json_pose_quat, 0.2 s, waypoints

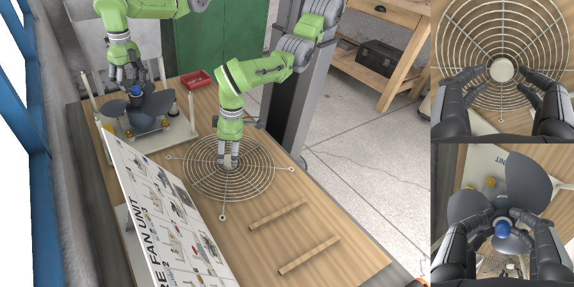R 658 -42 164, 0 0 -100, -96 -28 0, 24, tips 18 -20 147, 18 20 147, -18 21 147, -18 -20 147. L 521 299 57, -1 -1 -100, 69 73 -1, 56, tips 19 36 146, 18 -36 147, -18 -36 146, -18 36 146. Base. Camera 880 723 630, -43 -58 -69, -81 59 1
{"right": {"position": [0.658, -0.042, 0.164], "rotation": [0.000, -0.799, 0.601, -0.001], "gripper": 0.024, "thumb": [0.018, -0.020, 0.147], "index": [0.018, 0.020, 0.147], "middle": [-0.018, 0.021, 0.147], "ring": [-0.018, -0.020, 0.147]}, "left": {"position": [0.521, 0.299, 0.057], "rotation": [0.002, -0.368, -0.930, 0.004], "gripper": 0.056, "thumb": [0.019, 0.036, 0.146], "index": [0.018, -0.036, 0.147], "middle": [-0.018, -0.036, 0.146], "ring": [-0.018, 0.036, 0.146]}, "base": [0.000, 0.000, 0.000]}

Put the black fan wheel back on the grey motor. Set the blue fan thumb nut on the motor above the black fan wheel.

{"right": {"position": [0.641, -0.038, 0.164], "rotation": [-0.004, -0.426, 0.905, 0.002], "middle": [-0.018, 0.005, 0.141], "ring": [-0.018, -0.005, 0.142]}, "left": {"position": [0.521, 0.299, 0.056], "ring": [-0.018, 0.037, 0.146]}, "base": [0.000, -0.001, -0.001]}
